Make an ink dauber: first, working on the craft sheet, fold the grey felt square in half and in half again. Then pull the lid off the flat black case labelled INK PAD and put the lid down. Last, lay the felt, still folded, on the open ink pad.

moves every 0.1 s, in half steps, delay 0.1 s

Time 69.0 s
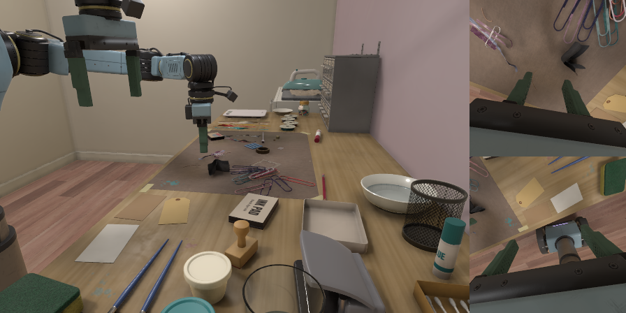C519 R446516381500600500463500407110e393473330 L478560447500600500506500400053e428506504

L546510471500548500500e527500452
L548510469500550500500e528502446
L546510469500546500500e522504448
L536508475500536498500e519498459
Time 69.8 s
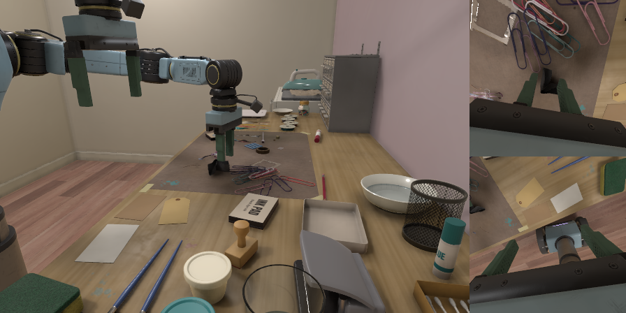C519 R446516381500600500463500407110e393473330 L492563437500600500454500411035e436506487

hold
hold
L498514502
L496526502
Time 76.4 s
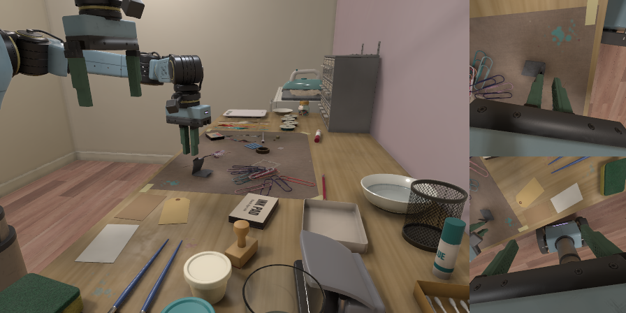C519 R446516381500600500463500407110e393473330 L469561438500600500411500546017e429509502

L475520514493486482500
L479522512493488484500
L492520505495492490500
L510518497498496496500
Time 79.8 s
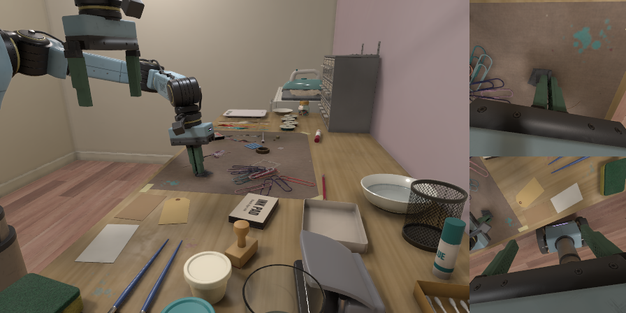C519 R446516381500600500463500407110e393473330 L474574437513599495408514537004e427514503

hold
hold
L500500500500500500515
hold
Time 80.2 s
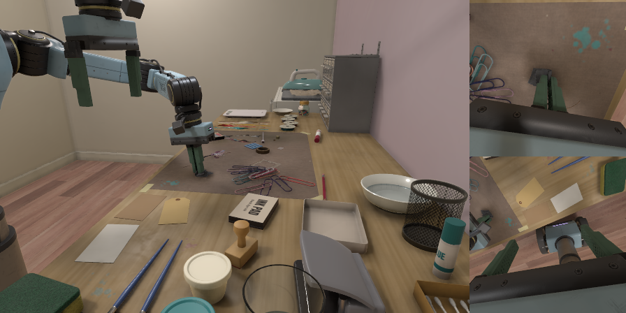C519 R446516381500600500463500407110e393473330 L474573437513599495408514537004e427514503

hold
hold
hold
L500488500
L500466500
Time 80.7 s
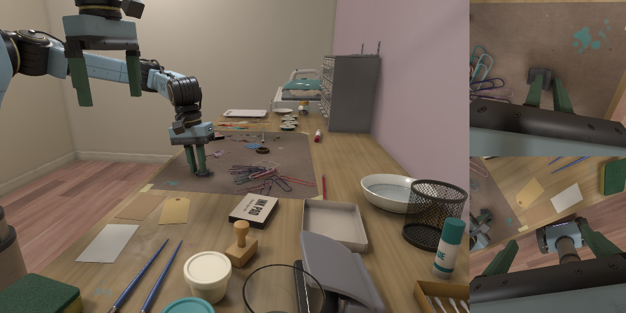C519 R446516381500600500463500407110e393473330 L474573437513599495408514537019e427514503

L500454500
L500456500
L500470500
L500488500
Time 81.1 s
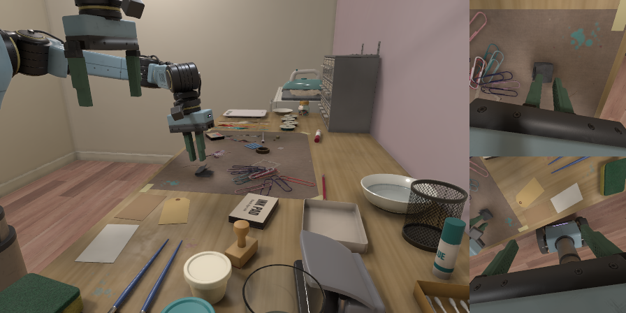C519 R446516381500600500463500407110e393473330 L473564437513599495408514537019e427511504

hold
hold
R504510498504510502484 L511488489496488496540
R508520493510524503500 L522478476491474493540
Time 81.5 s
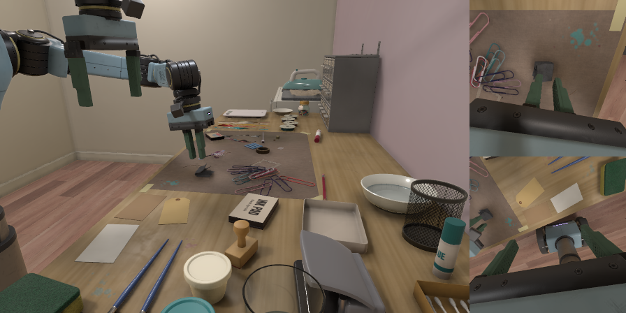C519 R446516381500600500462500408110e393473330 L474563437513599495408514535019e427511504

R511532487516538505500 L533478460485464491536
R515540485521546507500 L541484449479456491500
R517542487523550508500 L544494441475452494500
R519542487525552506500 L546502439476452496500
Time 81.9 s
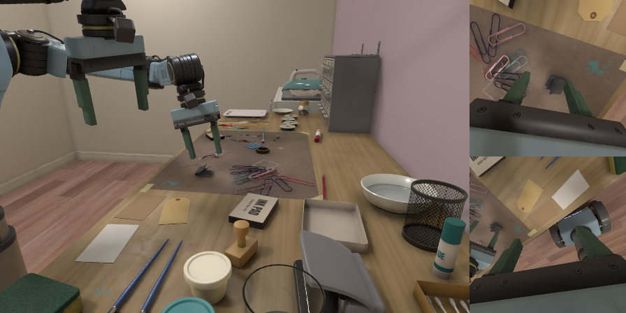C519 R449524378498599513436509424094e393478325 L481559427522597488403522504060e430512499

R519542485525552506500 L546504437474454494500
R517542485523552508500 L546502435474454494500
R519542485523552508500 L546504437474452494500
R521544484523552506500 L548504436474452494500e515514451
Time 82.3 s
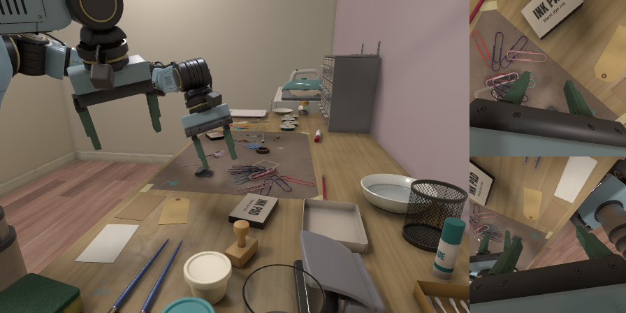C519 R453533375502595531411516458094e391487317 L491559413531593478409522465060e433516489

R521542484523552506500 L548502436474452494500
R521540484523552506500 L548502438474454494500
R521542482525552506500 L548504438474454494500
R523544480525552508500 L546504439474454494500
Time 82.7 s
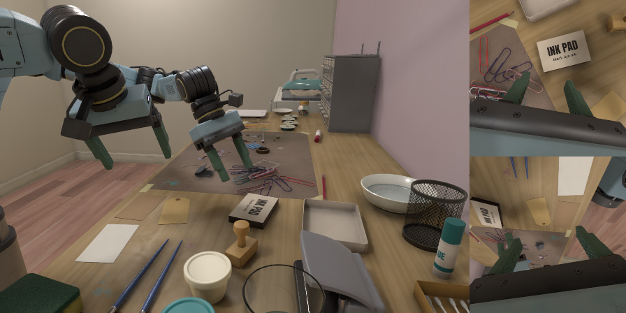C519 R457543371513588545401515499094e387496309 L502560399543586473429515432060e436519477

R523542482523552508500 L546502441474454494500
R523540482523552506500 L546504445476456496500
R521538482521548507500e480522477 L543510453484470497500
R519534483521544507500 L539514461492484497500
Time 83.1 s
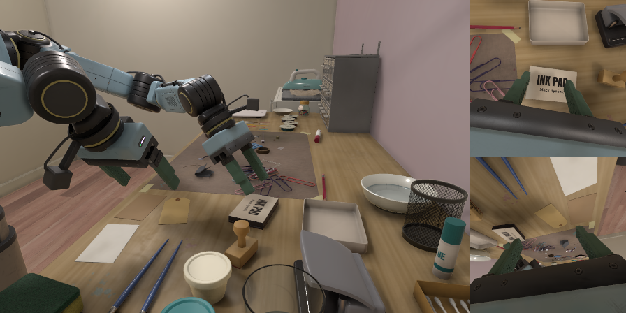C519 R462552367528581552408507540094e383504303 L512561386554580474455501411060e437523462

R513524489514530503500 L532514474
R508516493508518501500 L525514480
L515508489
R502500498500502500500
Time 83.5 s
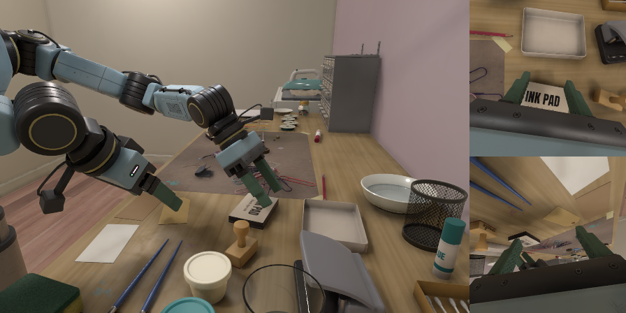C519 R465557365537576553418500558094e380507300 L518564380556579475459500409060e436522450

hold
R500500500
L502502498
L514514493500498500500
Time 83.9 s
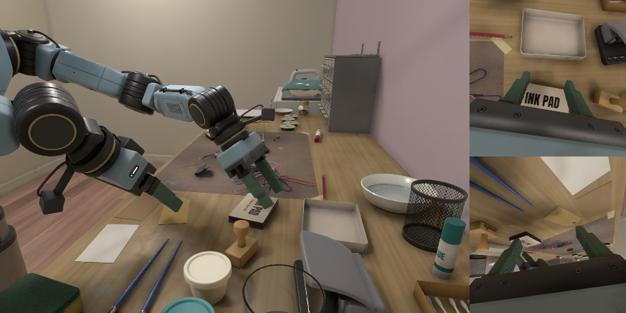C519 R465557365537576552419500558094e380507300 L518564380556579475459500409060e436522449

L525524490
L520530493
L508530497
L496522502
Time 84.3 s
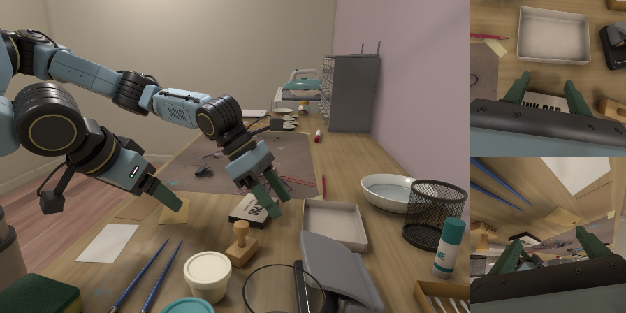C519 R465557365537577552418500558094e380507300 L522570378556579475460500408060e435521442

L484510505
L472502508500504500500
L465500511500510500500
L461502511500512500500
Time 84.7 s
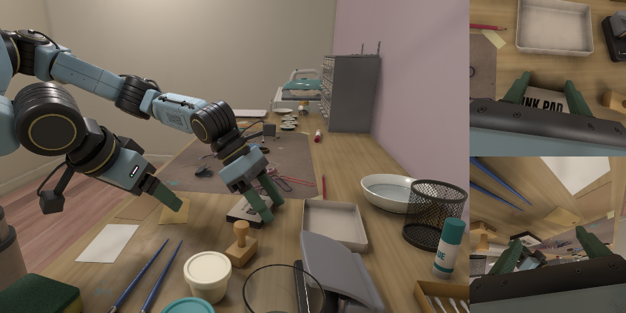C519 R465557365537576552418500558094e380507300 L518572379556579474458500409060e435524446

L459504509500512500500e500512554
L459504509500510502500
L459502509500510502500
L460500507500512500500
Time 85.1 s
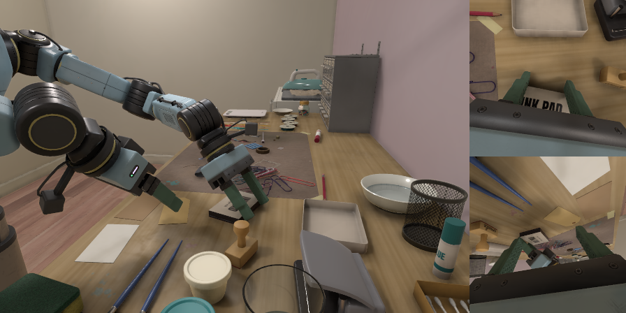C519 R465557365537576552418500558094e380507300 L509572382553579469450500413060e435527458

L464500505500512500500
L464502505500510500500
L470502504500508500500
L482502503
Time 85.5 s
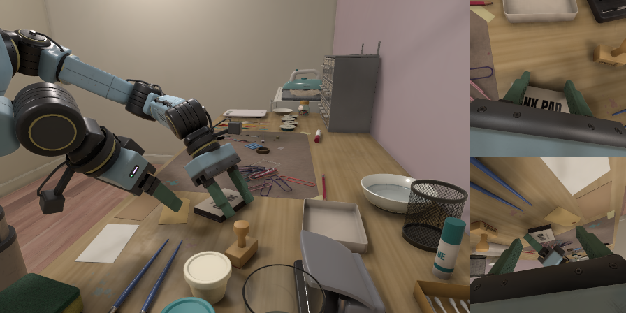C519 R465557365537576552418500558094e380507300 L501572383551578465443500418060e434529466

hold
hold
hold
L504482498505500508534
L506464496509502513500
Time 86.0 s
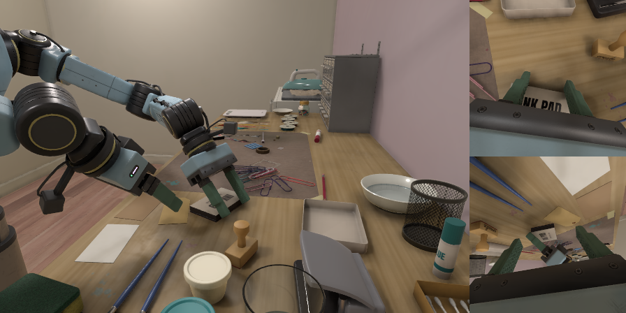C519 R465557365537576552418500558094e380507300 L499572383551579464443500418060e433530468

L502462496511516513500
L494478504513534509500
L493488509510548505500
L492496507510556503500
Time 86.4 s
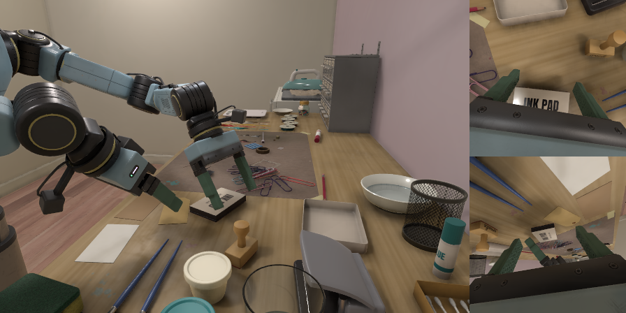C519 R465557365537576552418500558094e380507300 L499565383539585466432501426094e436524465

R509502507 L491498509510558501500
R517504515 L489500511510558501500
R526508526 L491500515510560501500
R532510532 L489500513510560501500
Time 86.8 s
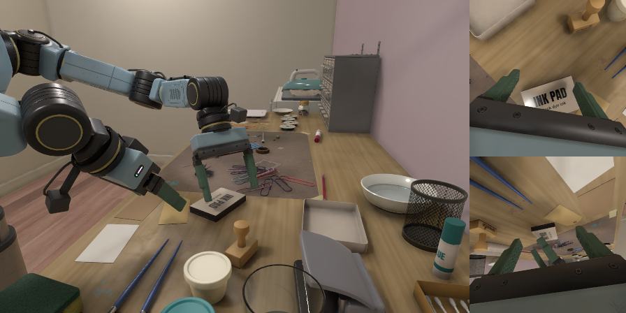C519 R467557366537576552418500558094e381508302 L497565385521589459408504462094e437521465

R539512537 L487500515510560501500
R543512539 L489500515510560501500
R543514539 L489502517510558501500
R541514537500500500500 L489502515510558501500
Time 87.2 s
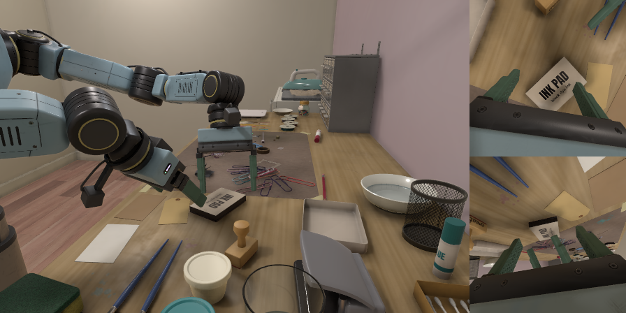C519 R475560374537577552418500558094e388510313 L495565389502592461400505507094e438518461

R537510536 L489500517510556501500
R532510532500500500500 L491500515508552501500
R526510528 L493500513506540502500
R520510525 L497500508504524502500
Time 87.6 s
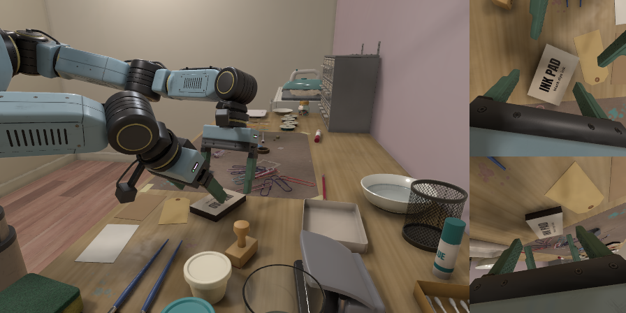C519 R483562382537577553418500557094e394511328 L492565392486595471412502547094e439513452

R515508519 L498500504502510500500
R511508513
R505504508
hold
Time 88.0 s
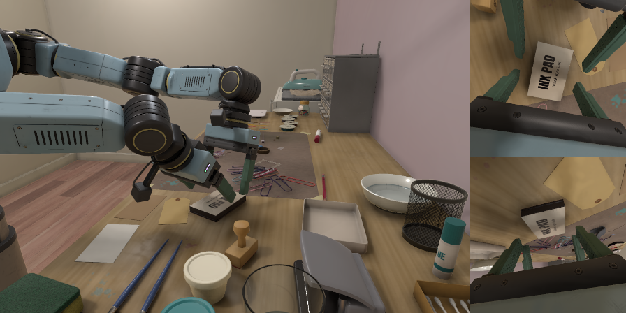C519 R487564386537577553418500557094e395512338 L492565393482595474418500557094e439512449

hold
hold
R502514502 L500514502
R502528504 L498528502
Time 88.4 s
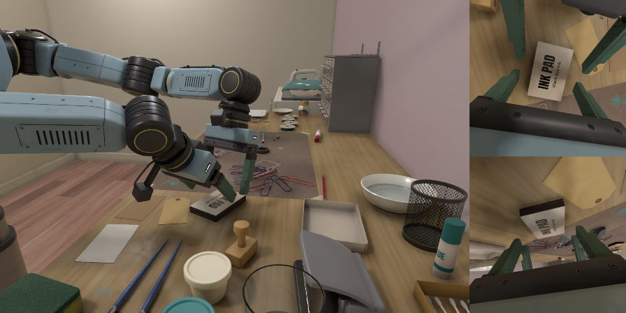C519 R487564387537577553418500557094e396512338 L492565393482595474418500557094e439512449

R502532506500502500500 L496532502
R502528504 L496528502
R500516502 L500516502
hold
